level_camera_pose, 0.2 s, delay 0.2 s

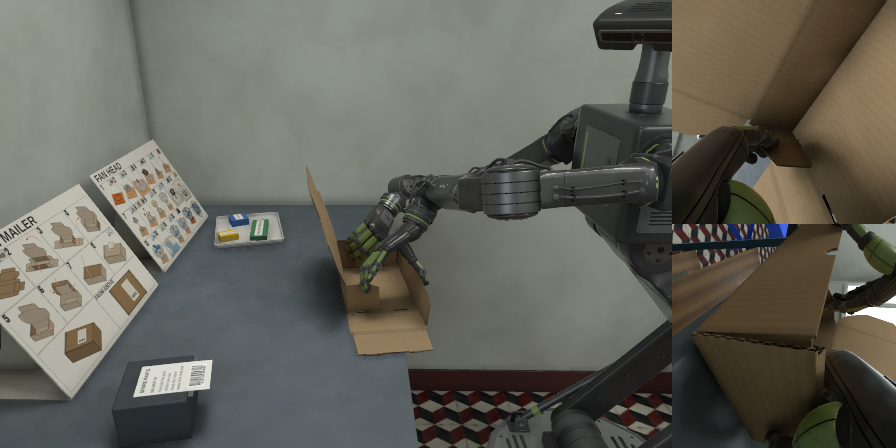R 41 563 1242, -75 67 -2, 3 0 -100, 16, tips 15 33 124, 21 63 125, 4 65 125, -12 60 121, -28 62 109. L 122 544 1022, 9 90 -43, 99 -4 14, 96, tips 16 20 119, 22 -115 119, 3 -115 121, -13 -114 117, -28 -111 97. Base. Camera 605, -1 36 93, 100 2 0
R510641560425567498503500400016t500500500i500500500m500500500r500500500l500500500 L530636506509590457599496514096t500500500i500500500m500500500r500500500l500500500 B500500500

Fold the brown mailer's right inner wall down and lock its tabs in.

R509641560424565496505499400000t504533484i499481492m500490496r500494498l500498500 L531637505511589456599495514096t500499500i488518505m515495498
